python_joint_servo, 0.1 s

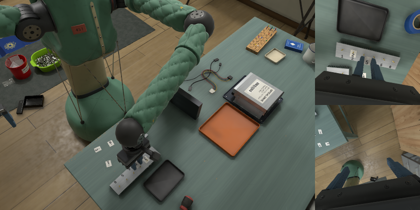R joints -6 118 16 116 118 -86 30, 592 -502 249, 0 0 -100, 0 -100 0, 110. L joints 102 9 -103 79 99 -80 81, 847 -155 56, 8 2 -100, 23 -97 0, 20. Torso joints 478. Camera 1177 -318 919, -47 35 -81, 56 82 3
right.servo_j([-0.102, 2.052, 0.274, 2.016, 2.063, -1.494, 0.519])
right.gripper.move(0.110)
left.servo_j([1.787, 0.153, -1.801, 1.375, 1.735, -1.402, 1.420])
left.gripper.move(0.020)
torso.move(0.478)

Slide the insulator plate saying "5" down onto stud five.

right.servo_j([-0.105, 2.053, 0.275, 2.015, 2.063, -1.493, 0.518])
left.servo_j([1.772, 0.091, -1.789, 1.300, 1.732, -1.414, 1.410])
left.gripper.move(0.019)
